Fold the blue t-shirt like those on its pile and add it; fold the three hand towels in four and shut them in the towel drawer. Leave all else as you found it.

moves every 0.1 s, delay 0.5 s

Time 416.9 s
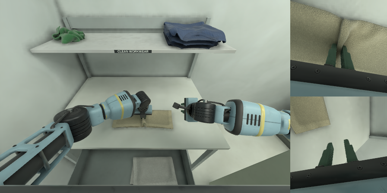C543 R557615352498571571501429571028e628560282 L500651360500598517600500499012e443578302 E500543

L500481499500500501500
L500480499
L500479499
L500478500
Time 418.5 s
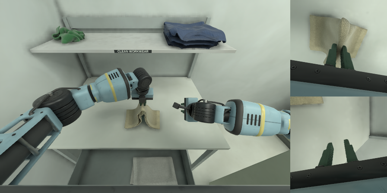C543 R557615352498571571501429571028e628560282 L500616359500598518600501499012e436562306 E500543

L500481499e499486501
L500483500
L500484500
L500488500
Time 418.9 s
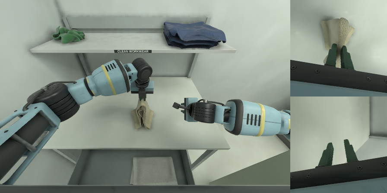C543 R557615352498571571501429571028e628560282 L500604359500598518600501500012e436556307 E500543

L500489500
L500491500
L500494500
L500497500
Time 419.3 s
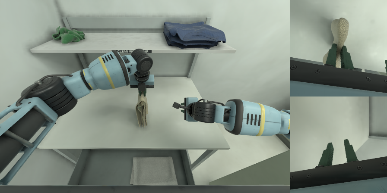C543 R557615353498571571501429571028e628560282 L500597359500598518600500499012e436552308 E500543

hold
hold
hold
hold
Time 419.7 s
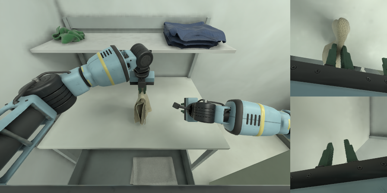C543 R557615353498571571501429571028e628560282 L500592359500598518600501499012e436549308 E500543

hold
hold
hold
hold
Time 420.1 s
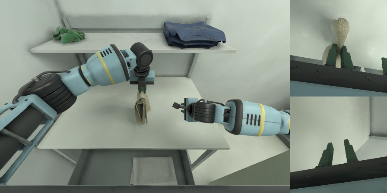C543 R557615353498571571501429571028e628560282 L500592359500598517600501499012e436549308 E500543

hold
hold
hold
hold
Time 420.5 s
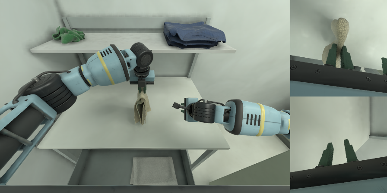C543 R557615353498571571501429571028e628560282 L500592359500598517600501499012e436549308 E500543

hold
hold
hold
hold
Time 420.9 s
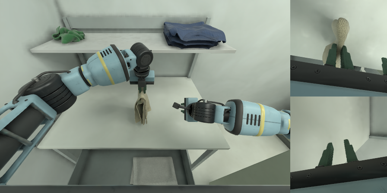C543 R557615353498571571501429571028e628560282 L500592359500598517600501499012e436549308 E500543

hold
hold
hold
hold
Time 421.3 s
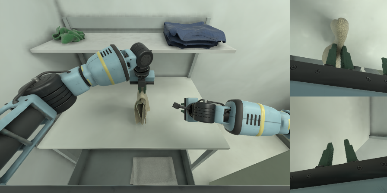C543 R557615353498571571501429571028e628560282 L500592359500598517600501500012e436549308 E500543

hold
hold
hold
hold
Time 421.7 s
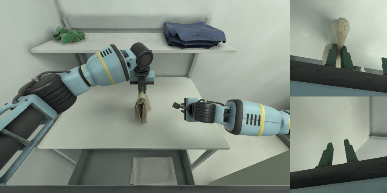C543 R557615353498571571501429571028e628560282 L500592359500598517600501500012e436549308 E500543

hold
hold
hold
hold
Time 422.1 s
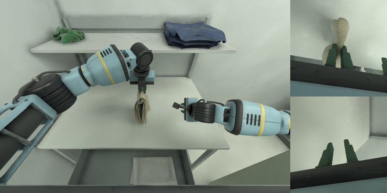C543 R557615353498571571501429571028e628560282 L500592359500598517600501500012e436549308 E500543

hold
hold
hold
hold
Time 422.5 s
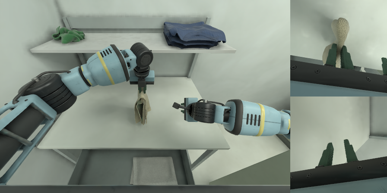C543 R557615353498571571501429571028e628560282 L500592359500598517600501499012e436549308 E500543

hold
hold
hold
hold
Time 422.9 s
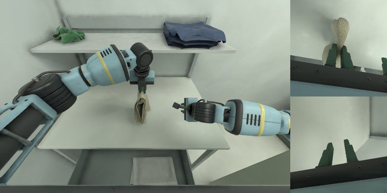C543 R557615353498571571501429571028e628560282 L500592359499598517600501499012e436549308 E500543

hold
hold
hold
hold
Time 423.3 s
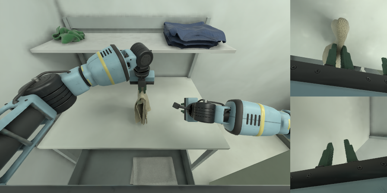C543 R557615353498571571501429571028e628560282 L500592359500598517600501499012e436549308 E500543

hold
hold
hold
hold
